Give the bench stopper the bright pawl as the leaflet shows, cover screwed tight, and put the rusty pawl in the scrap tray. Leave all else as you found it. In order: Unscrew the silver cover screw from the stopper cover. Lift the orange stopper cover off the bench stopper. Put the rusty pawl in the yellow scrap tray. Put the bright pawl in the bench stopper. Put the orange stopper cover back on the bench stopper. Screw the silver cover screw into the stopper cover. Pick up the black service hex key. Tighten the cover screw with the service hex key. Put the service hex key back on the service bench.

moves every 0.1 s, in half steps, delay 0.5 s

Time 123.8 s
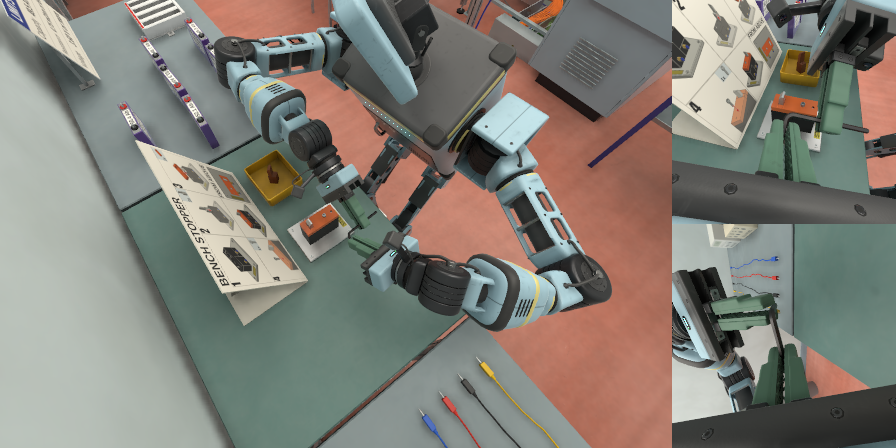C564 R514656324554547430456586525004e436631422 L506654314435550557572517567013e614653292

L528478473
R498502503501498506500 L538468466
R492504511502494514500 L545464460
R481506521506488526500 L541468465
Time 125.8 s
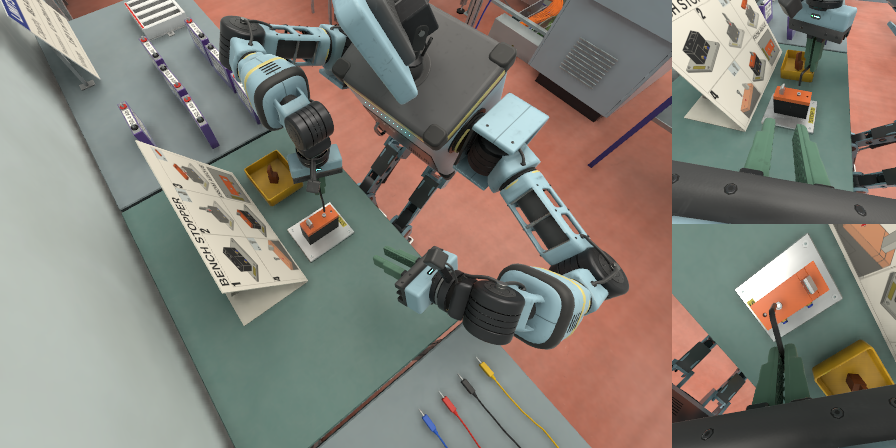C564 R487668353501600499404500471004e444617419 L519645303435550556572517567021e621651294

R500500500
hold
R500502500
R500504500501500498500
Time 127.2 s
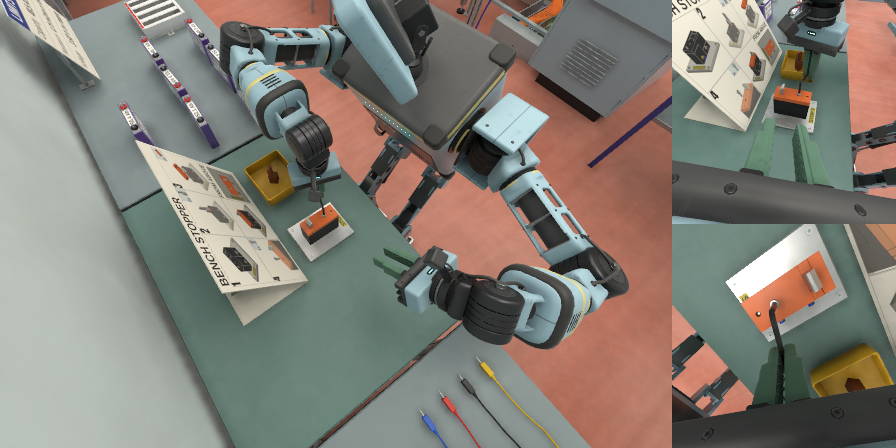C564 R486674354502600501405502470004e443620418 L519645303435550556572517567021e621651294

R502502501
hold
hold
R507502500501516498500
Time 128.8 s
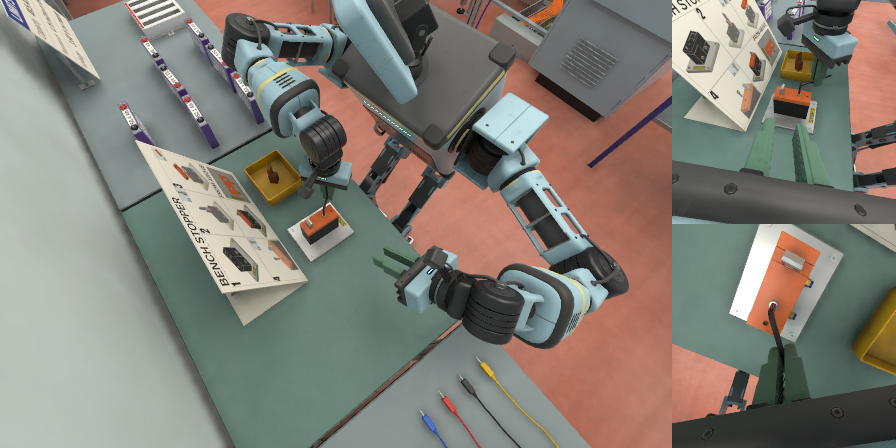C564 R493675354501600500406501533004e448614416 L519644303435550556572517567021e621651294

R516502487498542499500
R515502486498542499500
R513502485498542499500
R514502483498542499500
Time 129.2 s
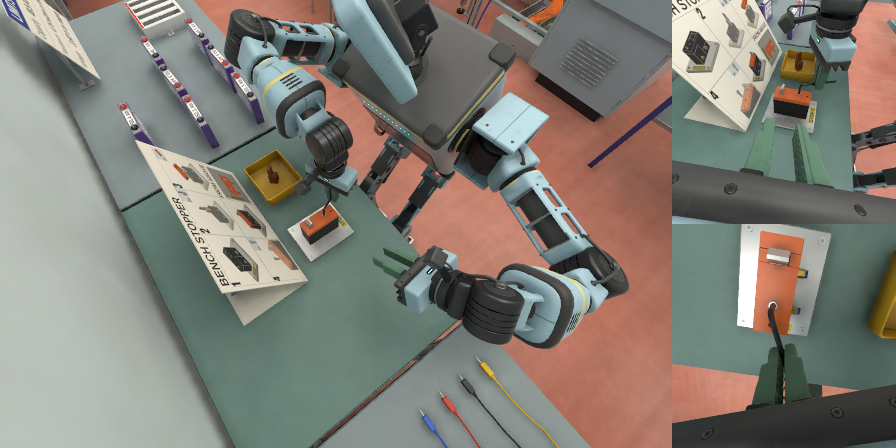C564 R496675352501600499419501558004e451611415 L519644303435550556572517567021e621651294

R513502482498542499500
R511502481498542499500
R512502479498542499500
R510502478497544500500e510508485
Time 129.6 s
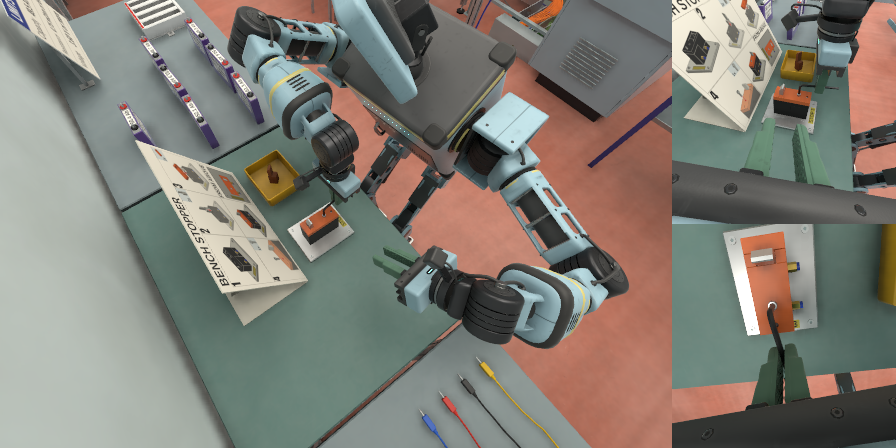C564 R498675350501600499438501579004e454609413 L519644303435551556572517567021e621651294

R509502477497544500500 Le506494502
R507502476498542499500
R506504475496542499500
R504504473496544499500
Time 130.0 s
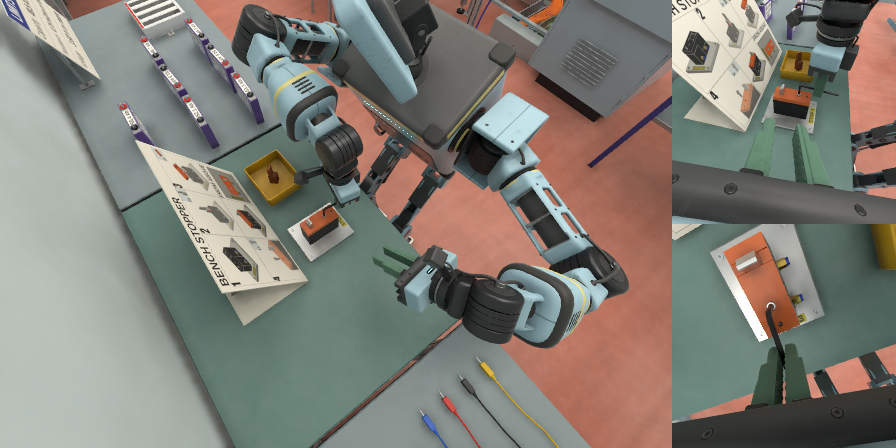C564 R500675348500600500463501593005e458608411 L519644303435551556572517567021e621651294

R504502473497540500500
R502502477497528500500
hold
hold
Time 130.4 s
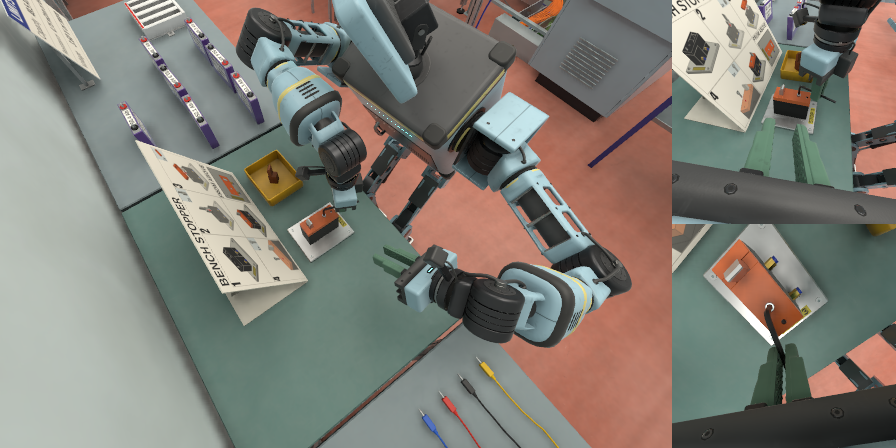C564 R501675345499600500495500600006e460608409 L519644303435551556572518567021e621650294

R501502491496492499500
R502504497496478499500
R502504504497472498500
R503502507498472499500
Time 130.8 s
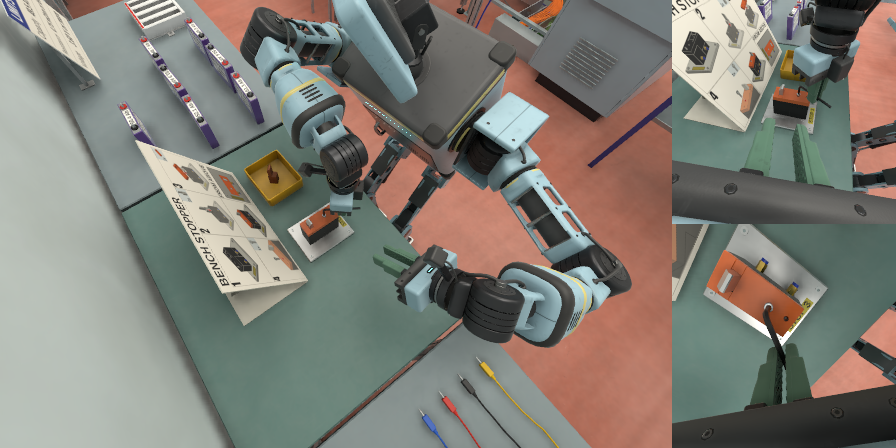C564 R501675343499600500508500600006e462607407 L519644303435551556572517567021e621650294

R501498506500482500500
R502492501
R502480497495496497500
R505468493490492493500
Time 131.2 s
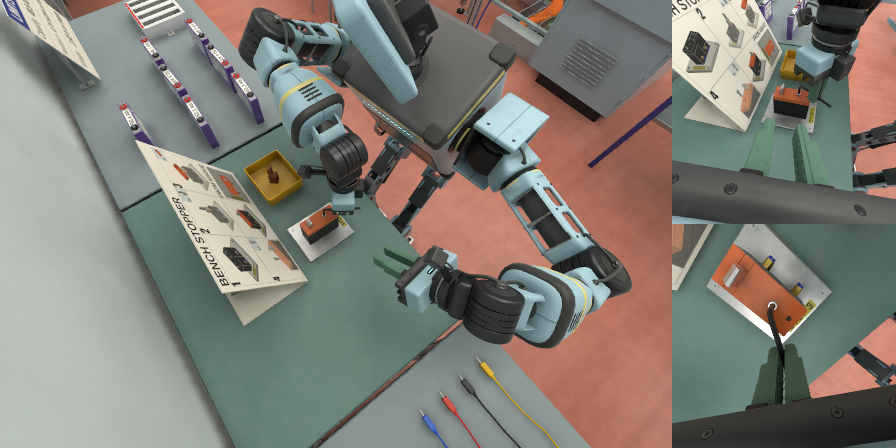C564 R501675343500600498494501600004e460608408 L519644303435550556572517567021e621650294

R509462484478482487500
R516462474463474479500
R522466464450464474500
R527468455436458472500
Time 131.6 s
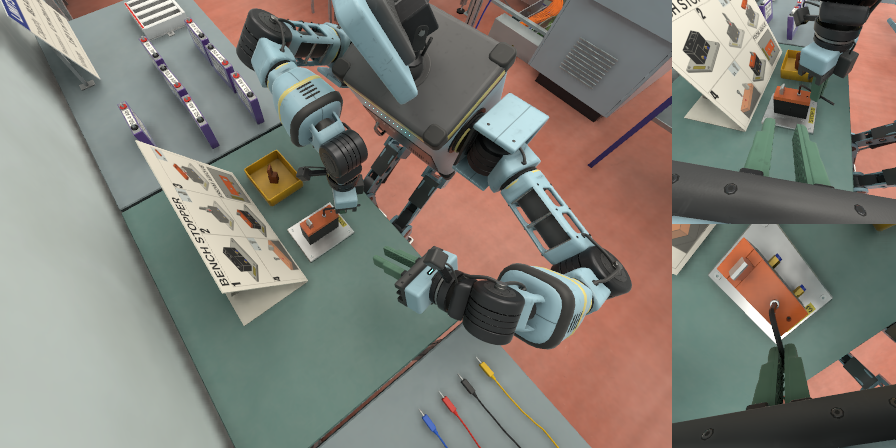C564 R502673344501600497485503599004e459608409 L519645303435550556572517567021e621650294

R530470450430458475500
R531472449427462478500
R529474452429466482500
R525478461434474486500
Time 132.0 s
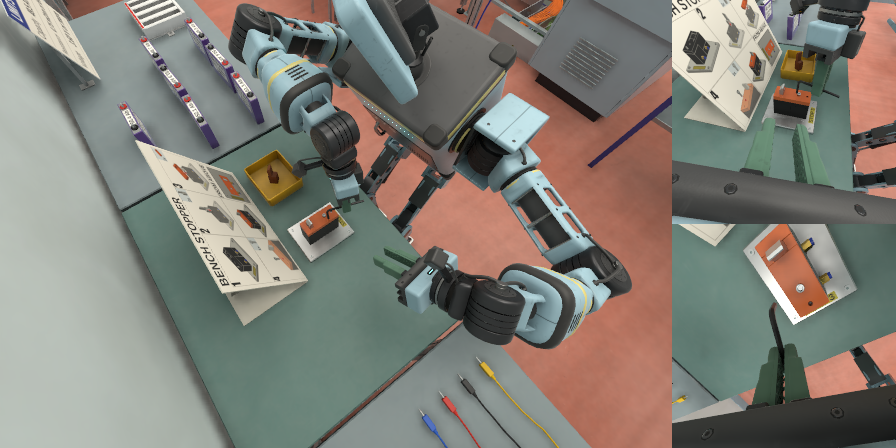C564 R505665339518595474469531590004e451610416 L519644303435550556572517567021e621650294

R518482474450482492500
R511488484467488494500e490524503
R507494490485494497500e498508499
R502500497496498499500e497506500
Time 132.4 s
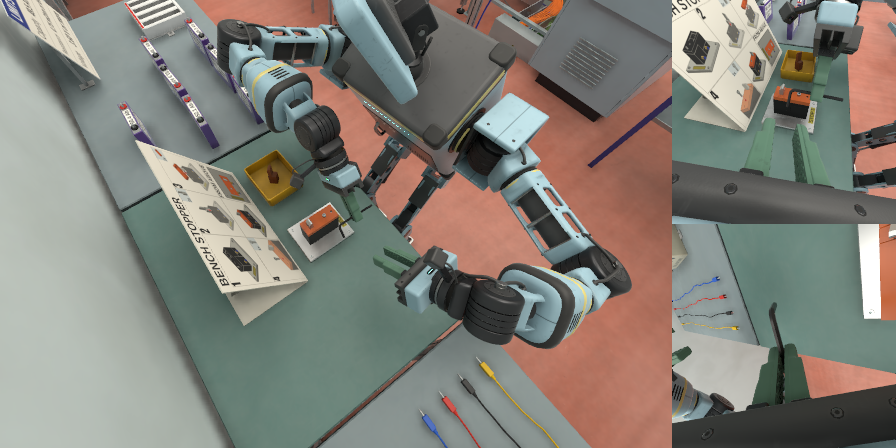C564 R512659328545566439457575550004e439624421 L519644303435550556572517567021e621650294

hold
hold
L497504505
L491508509498500499500
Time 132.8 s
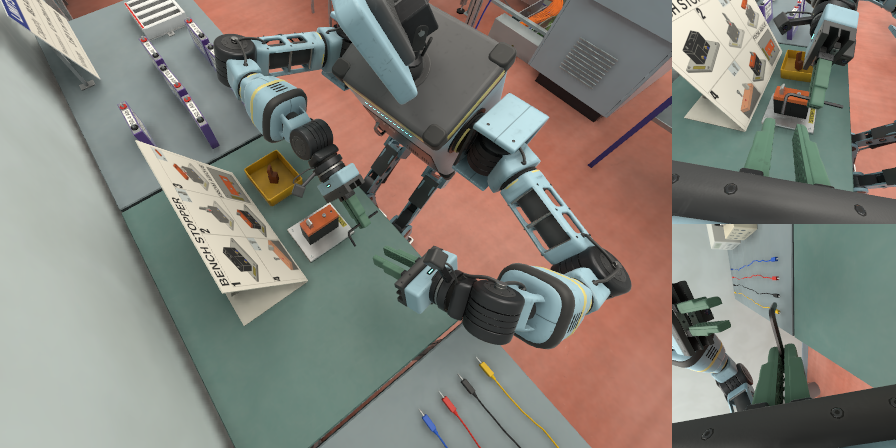C564 R515656324554546429458587524004e436630422 L519645303435550556572517567021e621650294

L484512513497502498500
L477516518497502498500
L473522525497502498500
L471524528
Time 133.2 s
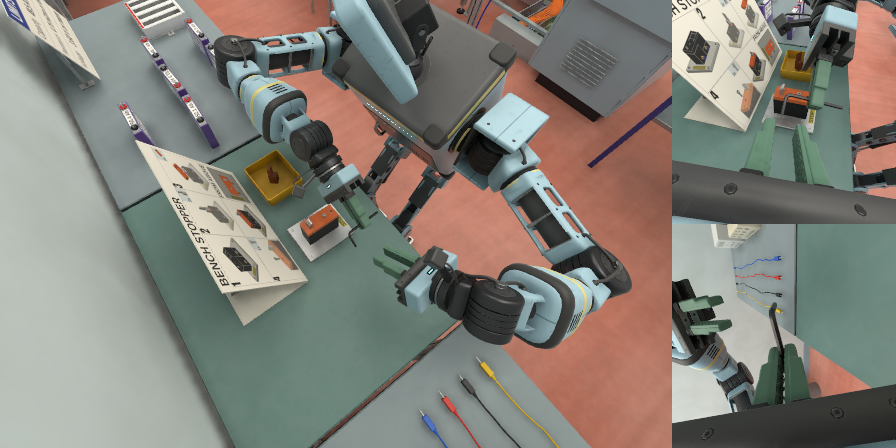C564 R515656324554545429458587523004e436631422 L519645303435550556572517567021e621650294

L472524527497500500500
L472524527
L475520522
L481516516
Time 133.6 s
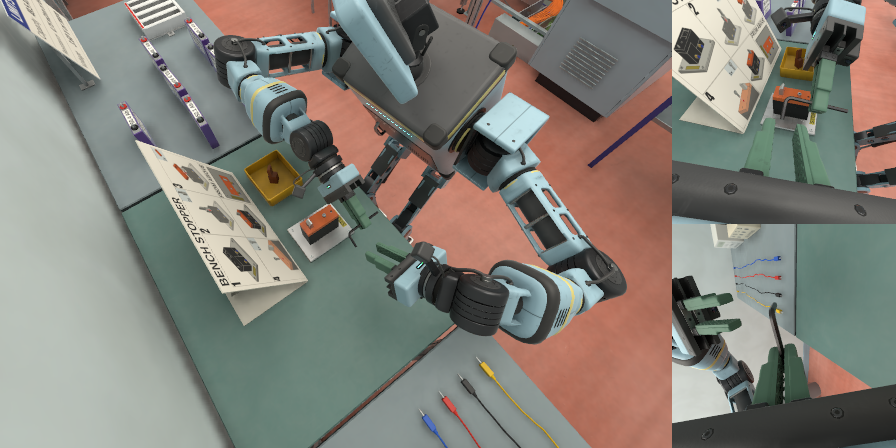C564 R515656324554545429458587524004e436631422 L514648307436553556573518566021e618651293

L489512509
L494506505
L498502503
hold
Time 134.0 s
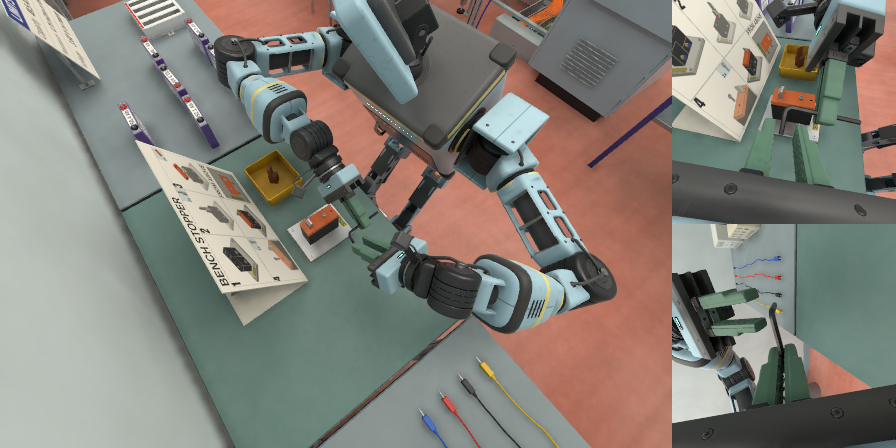C564 R515656324554545429458587524004e436630422 L508653313436554556573519566021e614652292

hold
L501500498500500500480
hold
hold
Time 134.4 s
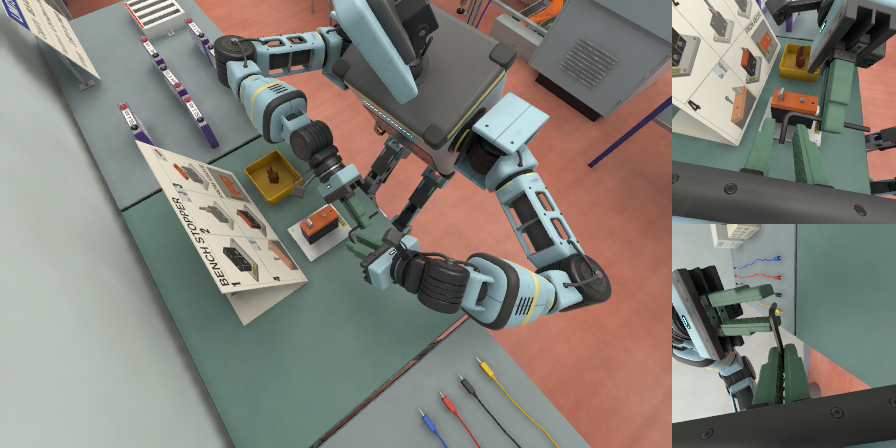C564 R515656324554545429458587524004e436630422 L506655314436553556573519566021e613653291

hold
hold
hold
R500500500500502500516
hold
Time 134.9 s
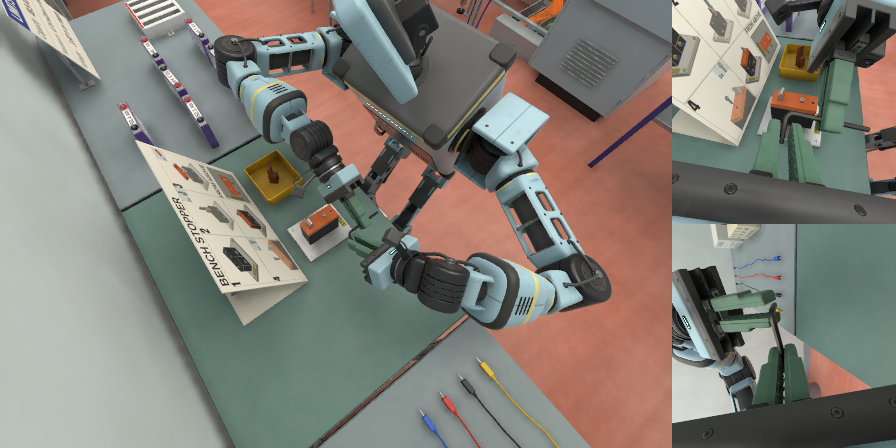C564 R515656324554545429457587523004e436631422 L506655314436553556573519566005e613653291

hold
hold
R498498503
R494496505
R487490515
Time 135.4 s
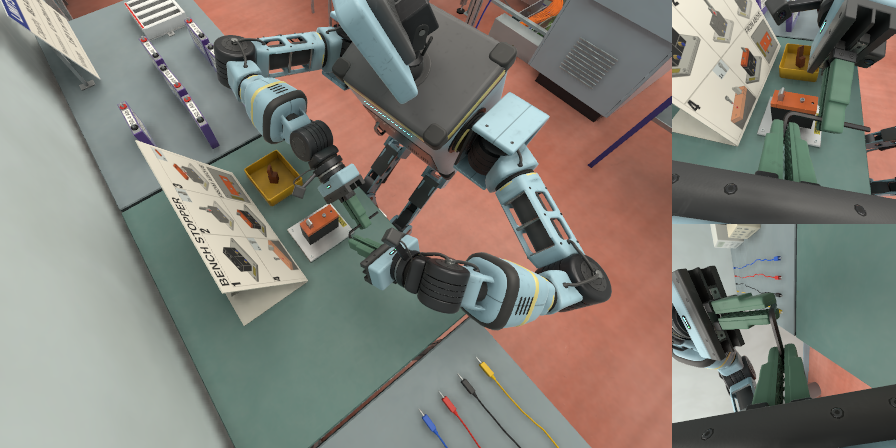C564 R515656324554545429458587524020e436630422 L506655314436553556573519566005e613653291

R479484530500500503500
R465480544504502508500
R452480554510504514500
R441482564516506523500 L495502497500498497500
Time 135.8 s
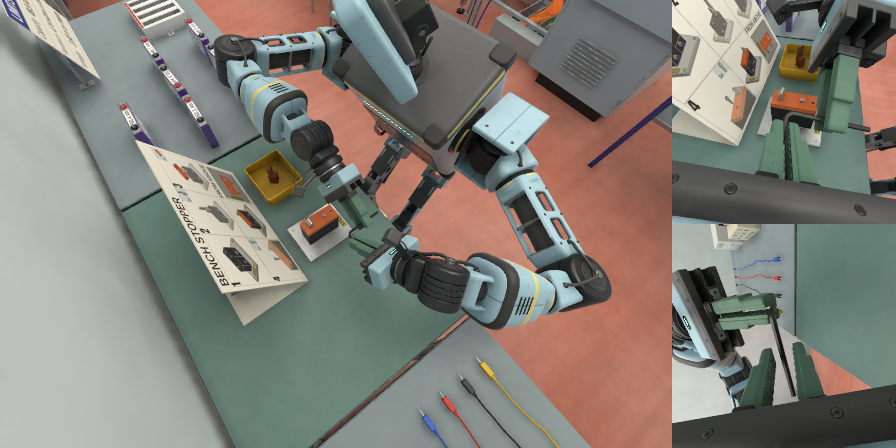C564 R514656324554545429458587524020e436630423 L506655314436553556573519566005e613653291

R432490569520508534500e497450564 L489508488500496493500
R424496574526510540500e504444564 L480516473501490488500
R420500576527512541500e508450559 L467526460499484484500
R417502576528512544500 L456532447499480480500
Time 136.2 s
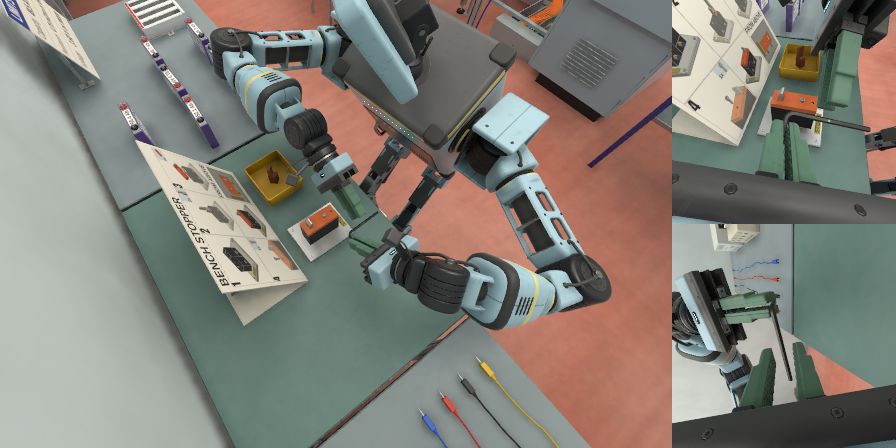C564 R508652331551549429454585526020e432627433 L506655314436553556573519566005e613653291

R416504575527512546500e503478541 L450534438499476477500
R416506575528512544500e495502528 L448538434497472476500
R413506576526514543500e492512521 L447536433497472476500
R415504572523512543500e494508523 L448536432499470477500
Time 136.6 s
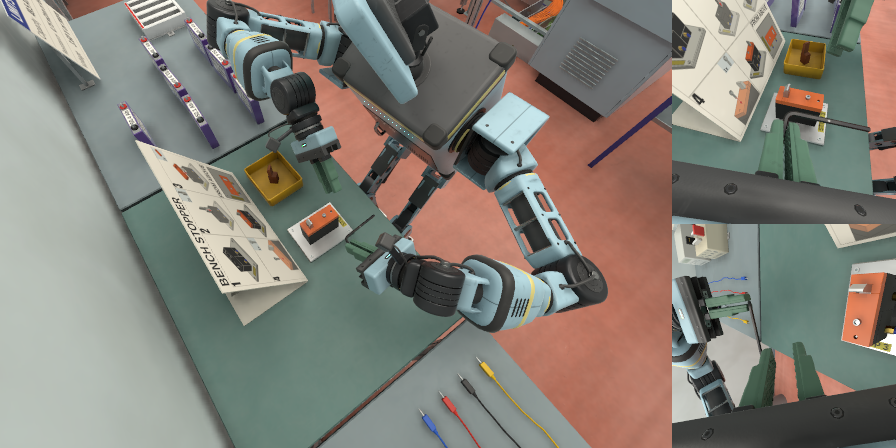C564 R492650347531570436437566542020e431617447 L503658310437557552570514570004e609652290

R425502565521512539500e496506517 L448536432497468481500
R442500552519510533500e498504510 L448538432497468481500
R460500536514506522500e500500507 L446536431495468482500
R476498520508504513500 L448538432496468485500
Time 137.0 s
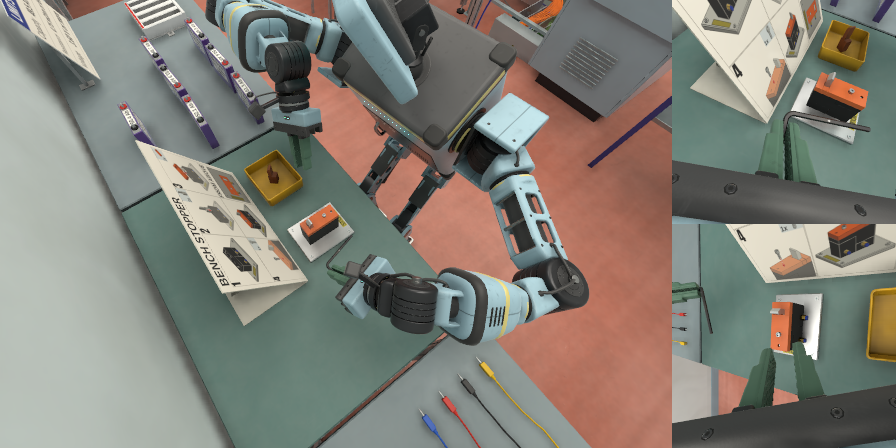C564 R474651363500586449425533557020e431616455 L492665296439569540558503581004e596650289

R490500508 L448540434496466485500
L449544433495466487500
R500500500 L451546434494466488500
L455550439494466491500
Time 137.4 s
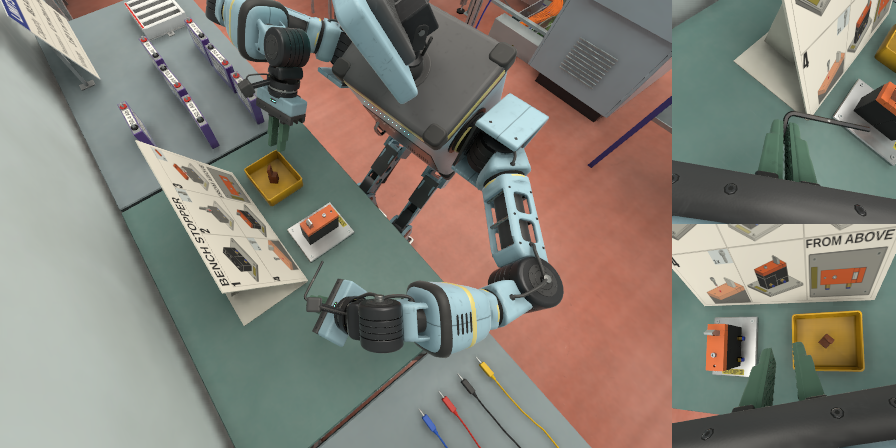C564 R459651376473589463425505565020e430617459 L481674281444578526538496593004e582648289

L459554447494468491500
L468556458495474494500
L478552472495482497500
L490544483497490498500
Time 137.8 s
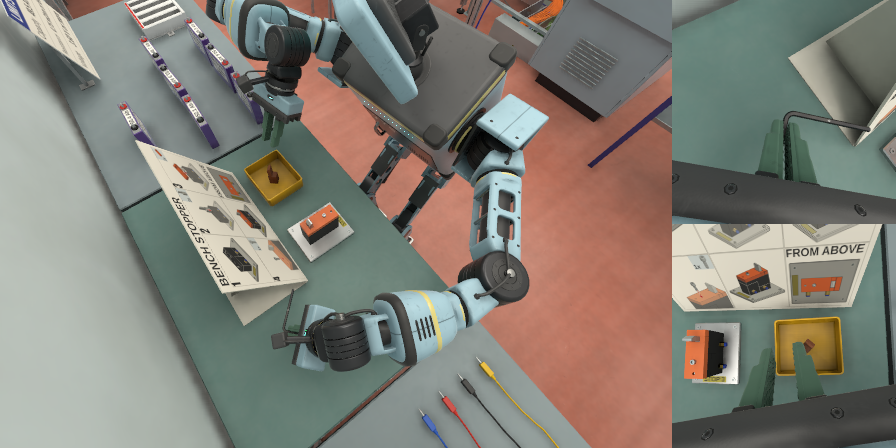C564 R457651378469588465425500566020e430616459 L470683267448585510513496599004e566648293

L495532494
L498522499500498500500
L500512500
L500506500
